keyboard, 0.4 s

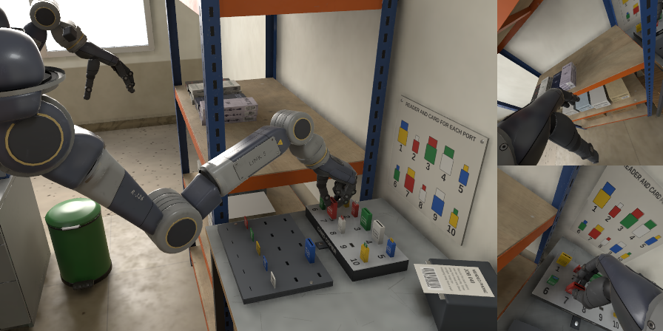R 187 515 852, -1 100 7, 98 -1 21, 6, tips 15 36 124, 24 56 126, 6 57 125, -10 43 56, -22 41 51. L -377 324 1112, 0 100 0, -85 0 -52, 96, tips 15 12 123, 21 -106 124, 4 -106 125, -13 -107 122, -28 -104 102. Base. Camera 583, -1 44 90, 100 2 0

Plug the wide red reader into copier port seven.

R> f9 x6
